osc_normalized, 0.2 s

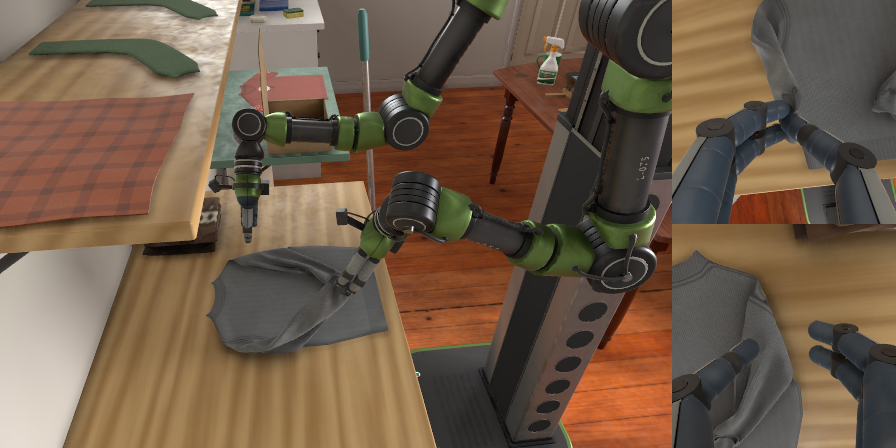R 617 -135 82, 11 0 -99, 0 -100 0, 40, tips 0 -29 145, 12 28 146, -12 28 146. L 421 140 158, 49 5 -87, -26 -94 -20, 0, tips 0 6 145, 12 -4 146, -12 -5 146. Base. Camera 503 767 784, -8 -78 -61, -99 11 -1

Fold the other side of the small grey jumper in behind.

[0.000, 0.000, 0.000, 0.000, 0.000, 0.000, 0.36, 0.000, 0.000, 0.000, 0.000, 0.000, 0.000, 0.000, 0.000, 0.000, -0.025, -0.132, -0.057, 0.140, 0.010, -0.131, 1.00, 0.000, 0.000, 0.000, 0.000, 0.000, 0.000, 0.000, 0.000, 0.000, 0.000, 0.000, 0.000]
